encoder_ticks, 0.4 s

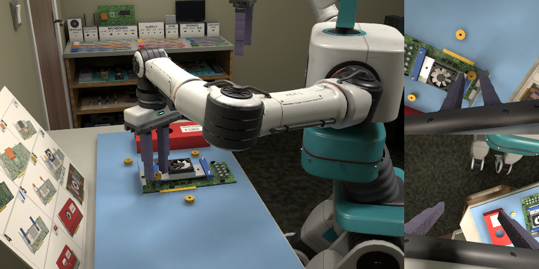R joints 145 38 -106 106 -44 98 -115, 339 -155 1126, 0 0 -100, 0 100 0, 128. L joints 99 54 -93 102 -84 93 -160, 462 271 914, 0 0 -100, 47 88 0, 32. Torso joints 297. Base. Camera 137 1061 1393, 24 -88 -41, -97 -26 0
3703,2479,838,3250,1549,3162,736,128,3179,2662,991,3207,1096,3108,226,32,297,0,0,2048

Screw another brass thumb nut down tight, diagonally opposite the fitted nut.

3702,2479,838,3250,1549,3162,736,128,3198,2625,1005,3218,1118,3128,477,32,297,0,0,2048
